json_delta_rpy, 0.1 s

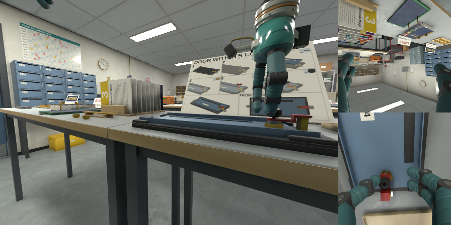R 467 34 53, 1 1 -100, 99 10 1, 43, tips 0 -32 146, 12 28 146, -12 28 146. L 206 578 335, 65 58 -50, -63 78 8, 126, tips 0 75 145, 12 -74 147, -12 -74 147. Base. Camera 166 53 61, 81 58 -9, 58 -81 0

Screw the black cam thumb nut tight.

{"right": {"position": {"x": 2.8, "y": 1.5, "z": -0.2}, "grip": 0.32, "thumb": {"thumb_x": 0.0, "thumb_y": 1.2, "thumb_z": 0.4}}}
